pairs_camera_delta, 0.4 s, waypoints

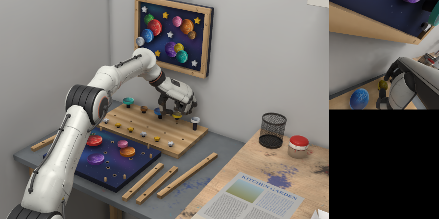R 51 23 1763, 0 81 59, 100 -5 7, 16, tips 24 40 155, 25 91 157, 9 63 90, -15 60 80, -31 59 73. Base. Camera 886, 3 -89 -46

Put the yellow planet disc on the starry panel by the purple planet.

position x=-49 y=+3 z=-65 rotation rx=-0.1 ry=+1.2 rz=+0.1 grip=-15 thumb thumb_x=+1 thumb_y=+7 thumb_z=-2 index index_x=+1 index_y=-6 index_z=-3 middle middle_x=+0 middle_y=+1 middle_z=-1 ring ring_x=+0 ring_y=+1 ring_z=-1 little little_x=+1 little_y=+0 little_z=+0 | base forward=+0 left=+0 turn_left=+0.0
